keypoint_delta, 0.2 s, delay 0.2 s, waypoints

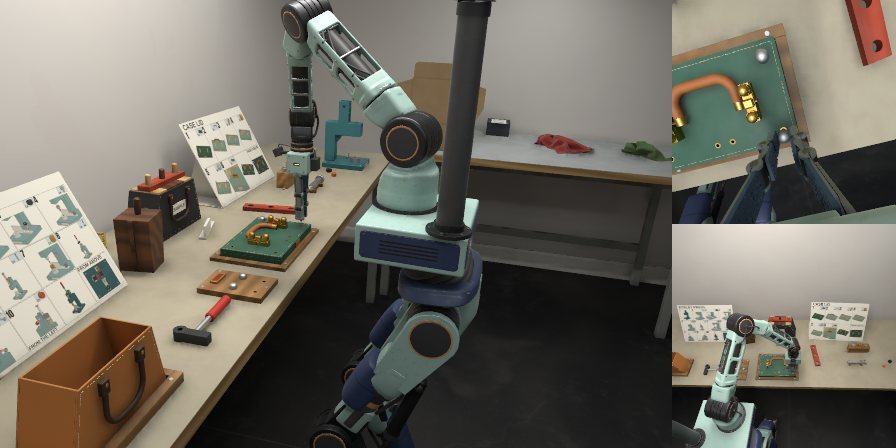R -80 563 1597, 1 100 -1, 26 0 97, 18. Base. Camera 638, 1 35 94, 100 -4 0

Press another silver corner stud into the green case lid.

R500518499503501519494501484 B500500500
